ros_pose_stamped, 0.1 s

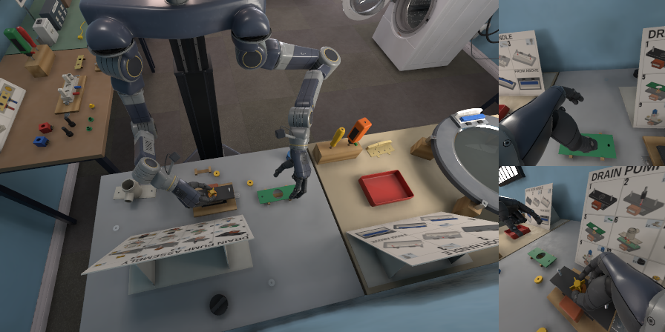R 435 -8 81, -24 66 -71, 94 33 0, 15, tips 16 26 124, 15 68 125, 7 43 74, -10 40 66, -21 39 59. L 485 258 149, 18 -46 -87, -93 -35 0, 83, tips 15 1 124, 24 -97 126, 6 -98 125, -10 -40 66, -22 -39 60. Base. Camera 790 44 863, -49 13 -86, 21 98 3
right_pose: {position: {x: 0.4346, y: -0.0077, z: 0.0806}, orientation: {x: -0.535, y: -0.756, z: -0.217, w: 0.310}}
right_gripper: {position: 0.0147}
right_thumb: {thumb_x: 0.0156, thumb_y: 0.0259, thumb_z: 0.1242}
right_index: {index_x: 0.0149, index_y: 0.0678, index_z: 0.1250}
right_middle: {middle_x: 0.0066, middle_y: 0.0432, middle_z: 0.0739}
right_ring: {ring_x: -0.0101, ring_y: 0.0402, ring_z: 0.0661}
right_little: {little_x: -0.0212, little_y: 0.0394, little_z: 0.0591}
left_pose: {position: {x: 0.4853, y: 0.2577, z: 0.1495}, orientation: {x: 0.795, y: -0.549, z: 0.211, w: 0.144}}
left_gripper: {position: 0.0835}
left_thumb: {thumb_x: 0.0151, thumb_y: 0.0010, thumb_z: 0.1243}
left_index: {index_x: 0.0236, index_y: -0.0966, index_z: 0.1256}
left_middle: {middle_x: 0.0061, middle_y: -0.0983, middle_z: 0.1254}
left_ring: {ring_x: -0.0101, ring_y: -0.0404, ring_z: 0.0662}
left_little: {little_x: -0.0215, little_y: -0.0391, little_z: 0.0596}
base: {forward: 0.0000, left: 0.0000, turn_left: 0.000}

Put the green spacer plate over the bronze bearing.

right_pose: {position: {x: 0.4382, y: -0.0185, z: 0.0952}, orientation: {x: -0.541, y: -0.750, z: -0.219, w: 0.310}}
right_gripper: {position: 0.0146}
right_thumb: {thumb_x: 0.0161, thumb_y: 0.0261, thumb_z: 0.1241}
right_index: {index_x: 0.0156, index_y: 0.0679, index_z: 0.1249}
right_middle: {middle_x: 0.0066, middle_y: 0.0434, middle_z: 0.0741}
right_ring: {ring_x: -0.0101, ring_y: 0.0401, ring_z: 0.0656}
right_little: {little_x: -0.0209, little_y: 0.0395, little_z: 0.0592}
left_pose: {position: {x: 0.4809, y: 0.2579, z: 0.1357}, orientation: {x: 0.782, y: -0.590, z: 0.161, w: 0.119}}
left_gripper: {position: 0.0746}
left_thumb: {thumb_x: 0.0149, thumb_y: -0.0028, thumb_z: 0.1240}
left_index: {index_x: 0.0237, index_y: -0.0922, index_z: 0.1255}
left_middle: {middle_x: 0.0061, middle_y: -0.0907, middle_z: 0.1253}
left_ring: {ring_x: -0.0102, ring_y: -0.0405, ring_z: 0.0663}
left_little: {little_x: -0.0210, little_y: -0.0389, little_z: 0.0592}
base: {forward: 0.0002, left: -0.0002, turn_left: 0.000}
